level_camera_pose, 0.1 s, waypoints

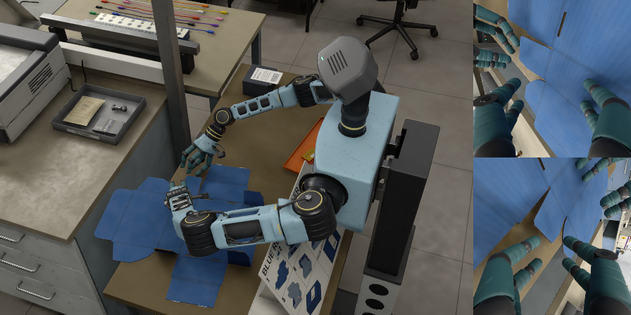R -216 1449 1331, -58 68 -45, -54 -73 -42, 31, tips 19 -24 131, 19 23 131, -19 23 131, -19 -23 131. L -244 1440 1185, -13 76 63, 11 65 -76, 87, tips 18 52 132, 19 -52 132, -19 -52 132, -19 52 132. Base. Camera 1491, -3 72 69, 100 4 0
R446862583442568455446427458031t500500500i500500500m500500500r500500500 L439860546487576563511565424087t500500500i500500500m500500500r500500500 B500500500

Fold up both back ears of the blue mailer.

R446862584445568452449427455031t499501500r500499500 L444860539492584554507555416112t500515499i500486499m500486499r500513499
